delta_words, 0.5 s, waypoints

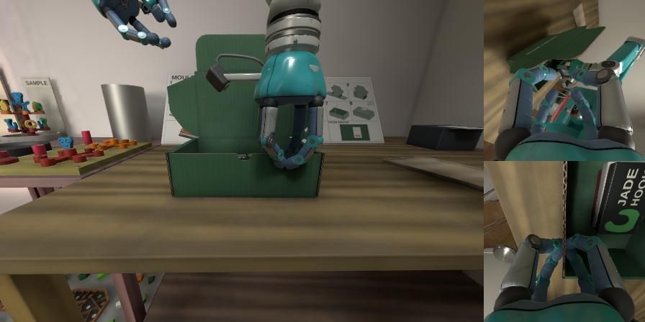R 59 67 216, 1 100 0, 71 -1 71, 1, tips 0 -7 119, 7 0 119, 0 7 120, -9 0 120. L -143 -140 343, 82 57 -8, 53 -70 48, 32, tips 0 23 122, 23 0 122, 0 -22 122, -23 0 122. Base. Head 0 17. Camera 125, 0 30 96, 100 0 0

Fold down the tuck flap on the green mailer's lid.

R down 2 tipaway 0 close 1t500522481i467500467m500467466r535500466 L right 22 up 6 away 12 tipnear 15 ccw 12 tipright 1 open 4t500502501i502500501m500497501r498500501 B500500500
